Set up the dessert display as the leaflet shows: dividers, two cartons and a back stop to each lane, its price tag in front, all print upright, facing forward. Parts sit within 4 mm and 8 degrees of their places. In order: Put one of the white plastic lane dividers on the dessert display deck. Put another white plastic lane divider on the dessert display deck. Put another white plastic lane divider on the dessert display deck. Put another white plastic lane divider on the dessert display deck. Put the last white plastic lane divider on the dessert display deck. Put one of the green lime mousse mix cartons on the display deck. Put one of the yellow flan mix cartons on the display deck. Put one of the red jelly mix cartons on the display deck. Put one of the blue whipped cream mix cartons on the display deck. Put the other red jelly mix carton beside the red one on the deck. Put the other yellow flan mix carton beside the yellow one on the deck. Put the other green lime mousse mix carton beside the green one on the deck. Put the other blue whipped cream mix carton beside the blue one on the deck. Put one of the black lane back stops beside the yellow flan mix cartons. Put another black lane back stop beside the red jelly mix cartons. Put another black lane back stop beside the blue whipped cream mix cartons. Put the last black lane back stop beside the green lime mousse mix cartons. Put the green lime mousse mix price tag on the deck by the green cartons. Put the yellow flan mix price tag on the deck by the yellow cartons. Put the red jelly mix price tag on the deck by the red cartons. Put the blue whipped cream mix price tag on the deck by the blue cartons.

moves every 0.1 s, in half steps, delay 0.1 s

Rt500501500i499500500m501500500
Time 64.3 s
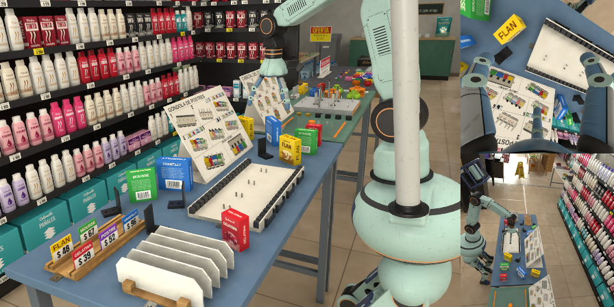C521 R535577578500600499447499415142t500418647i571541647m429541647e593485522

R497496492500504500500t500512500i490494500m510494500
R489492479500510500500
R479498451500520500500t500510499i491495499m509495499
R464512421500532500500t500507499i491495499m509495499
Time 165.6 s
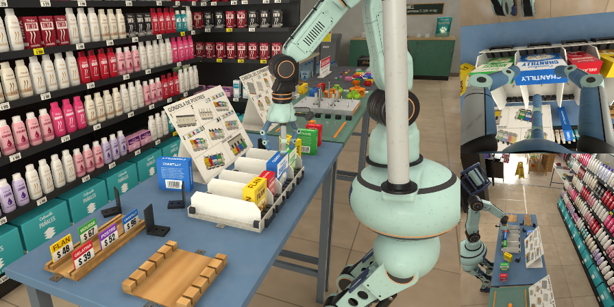C521 R538605536500600501410500456064t500460647i535520646m465520647e601483541

R527502562500572500500
R527502562500572500500
R529502563502572501500
R527502562502570501500
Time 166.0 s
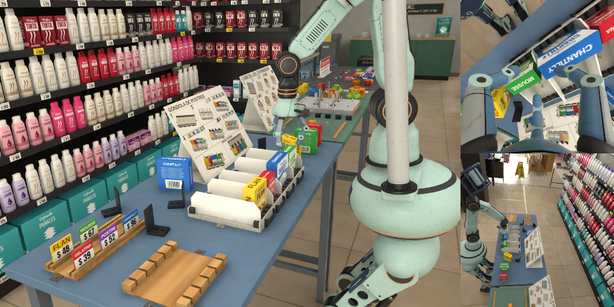C521 R545605551500600500401500514065t500460647i535520646m465520647e607482542

R527504562502570501500
R527504562500570500500
R527502562500570500500
R527502562503568499500
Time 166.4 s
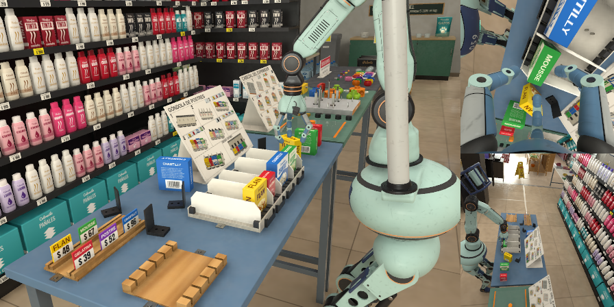C521 R551605565499600500422500562065t500460647i535520646m465520647e609482542

R527504562503570499500
R527504562502570501500
R525502561502570501500
R525502561500570500500
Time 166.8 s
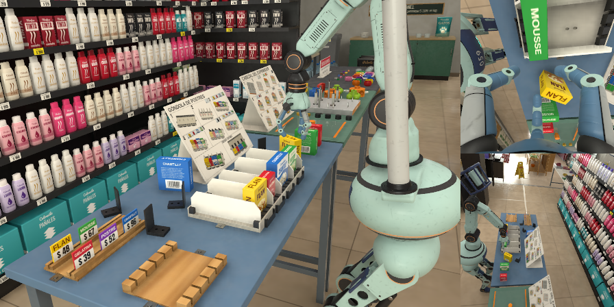C521 R557606578499600500464500593065t500460647i535520646m465520647e607482543

R527504562501570498500
R527504562503570499500
R527502562503570499500
R527502562502570501500
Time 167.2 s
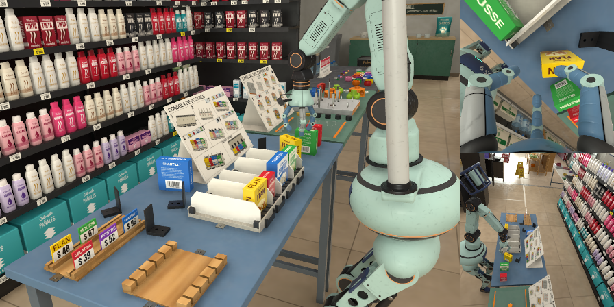C521 R562606590500600500510500600065t500460647i535520646m465520647e605483546

R527504562502570501500
R528504560501570498500
R528502560501568498500
R525502561502568501500
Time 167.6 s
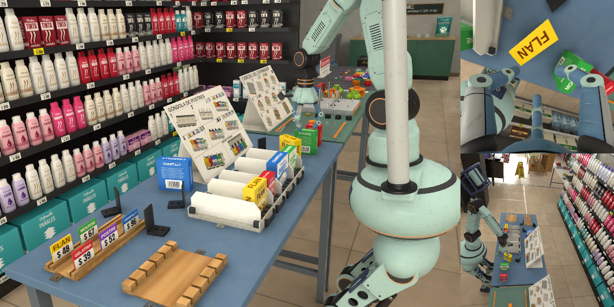C521 R569607605500600500565500576065t500460647i535520646m465520647e602485553

R527504562502570501500
R527504562501570498500
R525504561501570498500
R526504560503570499500
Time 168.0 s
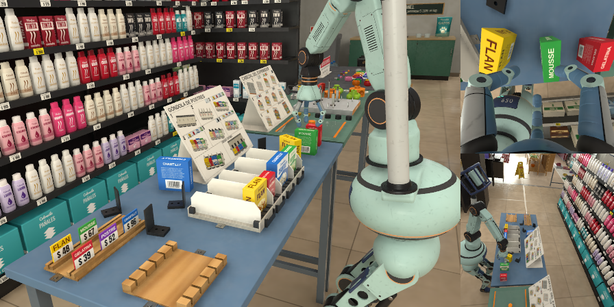C521 R575608618500600499594500533065t500460647i535520646m465520647e600487561

R528502560502572501500
R527502562502570501500
R527504562501570498500
R527504562501570498500
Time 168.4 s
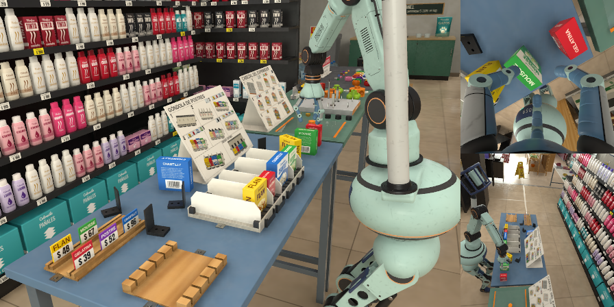C521 R581608632499600500598501481065t500460647i535520646m465520647e600490570

R527504562502570501500
R528506560502570501500
R525508557501566498500
R517514543501550498500
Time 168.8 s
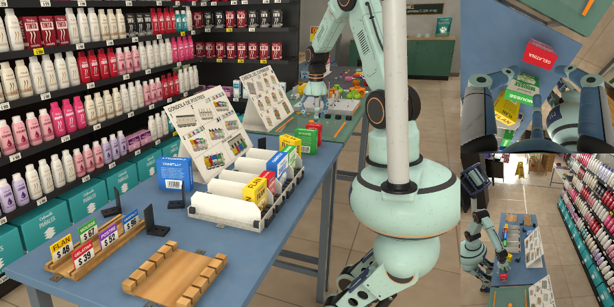C521 R586609643499600500579500439065t500460647i535520646m465520647e601494577

R511520526502530501500
R506514513502514501500
hold
hold
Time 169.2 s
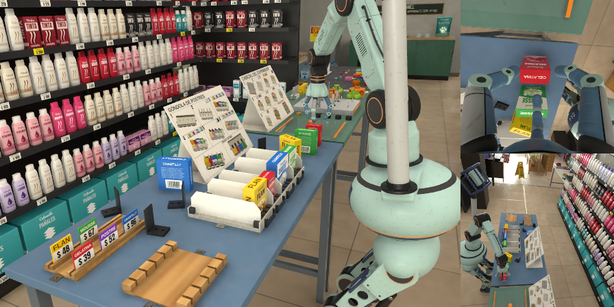C521 R589612650499600500560500420065t500460647i535520646m465520647e601497583

hold
R496510500500506500500
R494520500500510500500
R496530500500508500500
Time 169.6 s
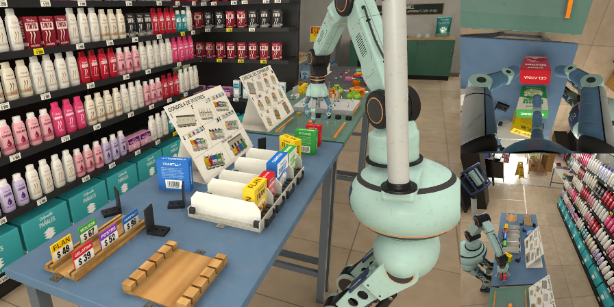C521 R589613650500600500559500419065t500460647i535520646m465520647e601497583

R498536499
R498536499
R500530500t500506500i495497500m505497500
R500518500t500512500i490494500m510494500
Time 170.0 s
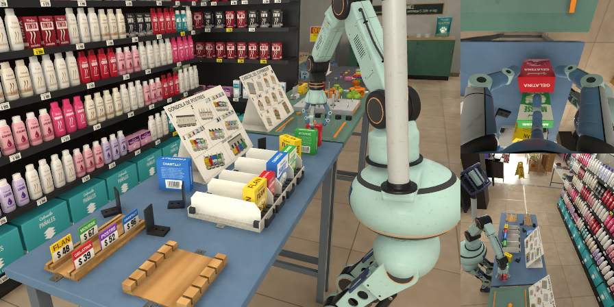C521 R588621650500600500556500417065t500460647i535520646m465520647e599501587

Rt500512500i490494500m510494500
Rt500512500i490494500m510494500
Rt500501499i499500499m503498498
Rt500503498i496500498m508495496
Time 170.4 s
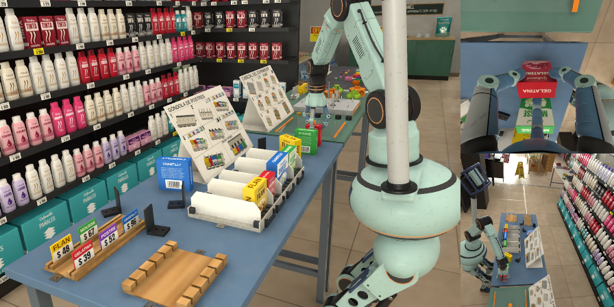C521 R588622650500600500556500417045t500471647i526514647m471517648e599501588

R500496500t500505497i493499497m512493495
R500476500
R500450500t500507498i491499498m513492496
R500414500m512493496
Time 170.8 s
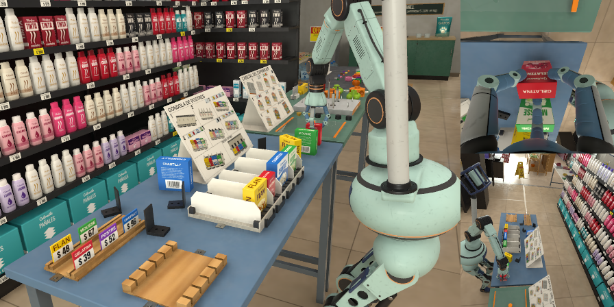C521 R588619650500600500556500417044t500472646i526513645m472516646e600499585

R499390497500496500500m511493496
R488386480501480498500i493501498m511492496
R477398461499460497500
R465426446497444497500
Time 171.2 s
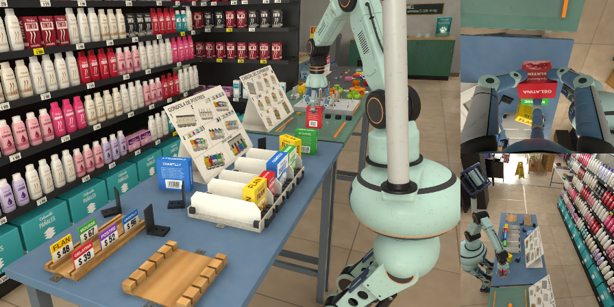C521 R586597647500600501564501424043t500473646i524513645m471517647e602490571

R462458438495436496500
R459478435495432496500
R460488433494430498500t500504499i493502499
R458492432494430498500
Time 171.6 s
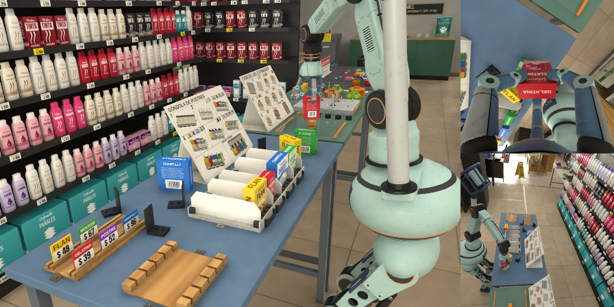C521 R578588634503600500593497462043t500473646i524513645m471516647e602486560

R460496433494430498500
R460496433494430500500t500505498i494496497m513493496
R460496433494432500500
R460494433494432500500
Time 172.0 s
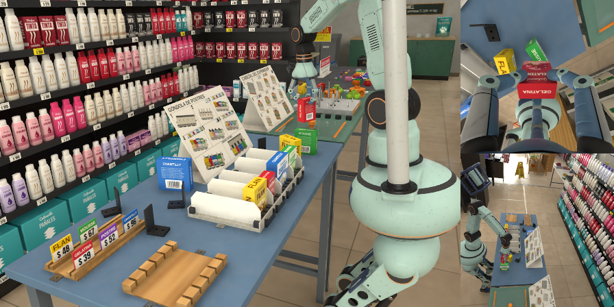C521 R570587621505600498600495508043t500473646i524513645m471516647e603485554

R459494435492432499500i494500499
R459496435492432499500
R460496433492432499500i494502499m511492496
R459496430492430499500
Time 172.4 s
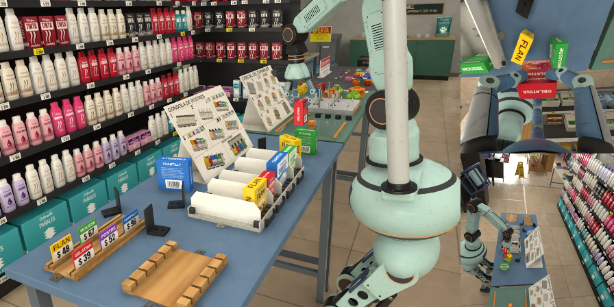C521 R560586604508600497578496562041t500473645i524511645m472517647e605483547

R460496433491432501500
R459496435489432500500
R459494435489432500500i493502499m511491497
R457494434489432500500
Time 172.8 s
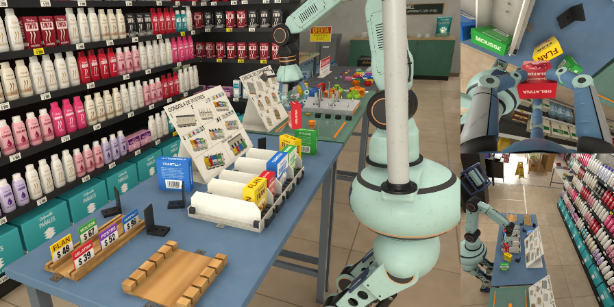C521 R553585591510599496543499590041t500473645i523511645m472517647e605483545

R460496433489432500500
R460496433488434502500
R458496432488434502500i495498498m513493496
R458496432488432502500
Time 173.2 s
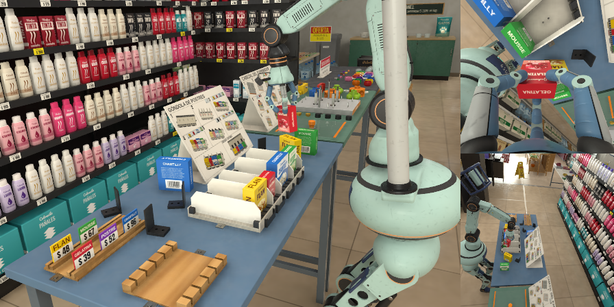C521 R544584577512599495492506600041t500473645i522512645m470516647e604483544

R459496435488432502500
R460496433487432501500
R460496433487432501500
R460496433487434501500i495501499
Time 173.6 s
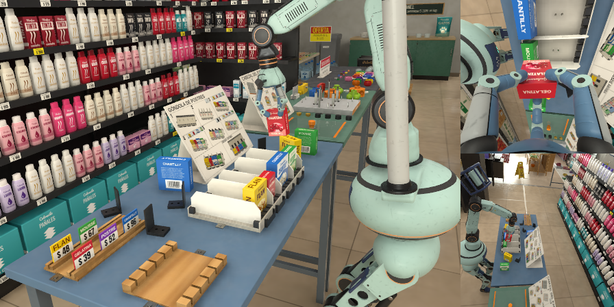C521 R535583562514599494444513582041t500473645i523510645m471517647e600484544

R460496433487434501500
R460496433487432501500
R460496433486432503500
R458496432486432503500
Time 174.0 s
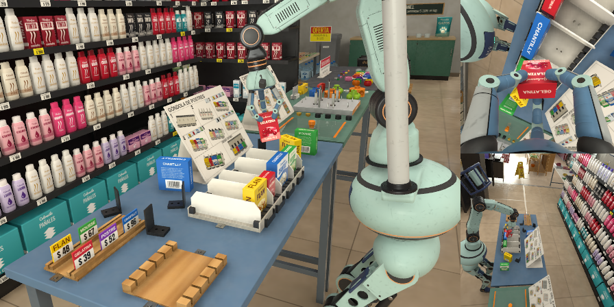C521 R525582546517598493409518536041t500474645i523510645m471517647e592486543

R460496433484432502500i494502499m511491496
R460498433484432502500
R459502435484434502500
R459514435484436502500
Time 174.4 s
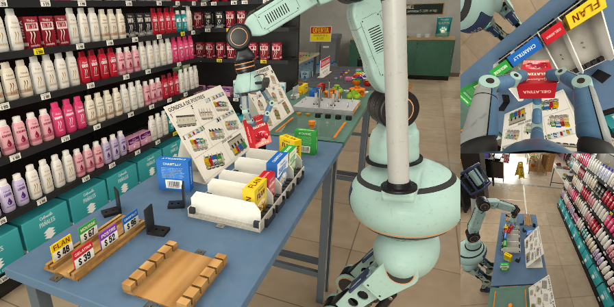C521 R516582531519598491403518484041t500474645i522511645m471516647e583489540

R463526436486438503500
R473550453488454504500
R485568473492472503500
R495566491496488500500
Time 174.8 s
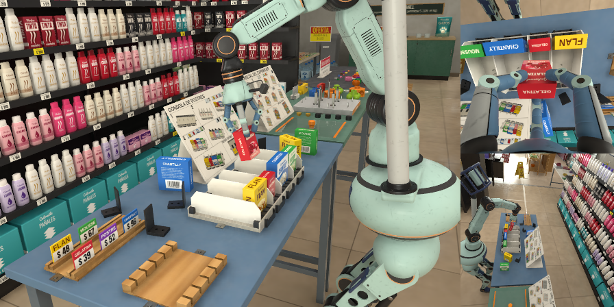C521 R509588520521597490415513448041t500473645i522511645m470516647e575493537

R499554497
R500530500
hold
R502500501
